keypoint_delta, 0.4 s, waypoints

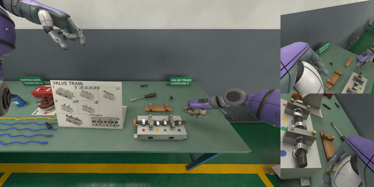R 290 460 320, -3 100 3, -82 -4 56, 0, tips 18 34 106, 19 55 108, 7 45 63, -10 42 56. L -224 87 345, 49 77 -40, -64 0 -77, 25, tips 15 -19 125, 15 -75 125, 6 -43 74, -10 -40 66. Base. Head 0 42. Camera 575, 0 67 74, 100 0 0

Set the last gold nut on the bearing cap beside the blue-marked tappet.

R425474463497499504499499485t501507497i502492495m500500500r500499500 L500500500503500503497500496t500500500i500500500m500500500r500500500 B500500500 E500500
